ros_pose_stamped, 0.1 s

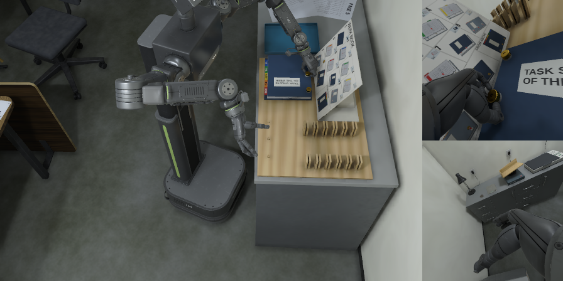R 496 -343 516, 83 20 -53, -4 -91 -41, 81, tips 13 -10 103, 18 89 104, 3 90 105, -11 90 102, -24 88 86. L 449 432 45, 1 -1 -100, -92 39 -1, 17, tips 14 -18 91, 14 -61 91, 6 -36 62, -9 -34 55, -18 -33 50. Base. Camera 765 -1049 1624, -31 48 -82, 89 44 -8
right_pose: {position: {x: 0.4959, y: -0.3432, z: 0.5164}, orientation: {x: -0.866, y: 0.118, z: -0.452, w: 0.176}}
right_gripper: {position: 0.0806}
right_thumb: {thumb_x: 0.0125, thumb_y: -0.0104, thumb_z: 0.1033}
right_index: {index_x: 0.0178, index_y: 0.0890, index_z: 0.1043}
right_middle: {middle_x: 0.0033, middle_y: 0.0896, middle_z: 0.1053}
right_ring: {ring_x: -0.0106, ring_y: 0.0899, ring_z: 0.1022}
right_little: {little_x: -0.0236, little_y: 0.0879, little_z: 0.0857}
left_pose: {position: {x: 0.4489, y: 0.4318, z: 0.0452}, orientation: {x: -0.550, y: 0.835, z: -0.004, w: 0.001}}
left_gripper: {position: 0.0174}
left_thumb: {thumb_x: 0.0136, thumb_y: -0.0184, thumb_z: 0.0908}
left_index: {index_x: 0.0139, index_y: -0.0607, index_z: 0.0914}
left_middle: {middle_x: 0.0056, middle_y: -0.0362, middle_z: 0.0619}
left_ring: {ring_x: -0.0087, ring_y: -0.0342, ring_z: 0.0554}
left_little: {little_x: -0.0183, little_y: -0.0330, little_z: 0.0498}
base: {forward: 0.0000, left: 0.0000, turn_left: 0.000}

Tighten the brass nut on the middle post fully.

right_pose: {position: {x: 0.4959, y: -0.3433, z: 0.5164}, orientation: {x: -0.866, y: 0.118, z: -0.452, w: 0.177}}
left_pose: {position: {x: 0.4489, y: 0.4317, z: 0.0450}, orientation: {x: -0.550, y: 0.835, z: -0.004, w: 0.001}}
left_gripper: {position: 0.0128}
left_thumb: {thumb_x: 0.0147, thumb_y: -0.0234, thumb_z: 0.0908}
left_index: {index_x: 0.0149, index_y: -0.0557, index_z: 0.0914}
left_middle: {middle_x: 0.0056, middle_y: -0.0363, middle_z: 0.0615}
left_ring: {ring_x: -0.0088, ring_y: -0.0342, ring_z: 0.0555}
left_little: {little_x: -0.0179, little_y: -0.0329, little_z: 0.0492}
base: {forward: 0.0000, left: 0.0001, turn_left: 0.000}
